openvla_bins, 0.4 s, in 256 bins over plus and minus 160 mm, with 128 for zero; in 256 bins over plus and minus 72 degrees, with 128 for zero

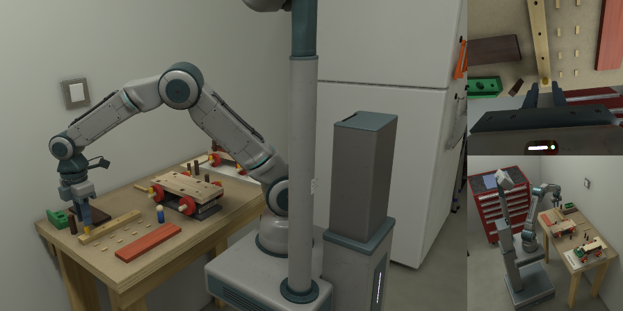R -424 180 1023, 5 93 35, 74 20 -64, 26. Base. Camera 575, -5 -94 -35

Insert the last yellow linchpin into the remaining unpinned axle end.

129 144 134 128 128 128 70 128 128 128
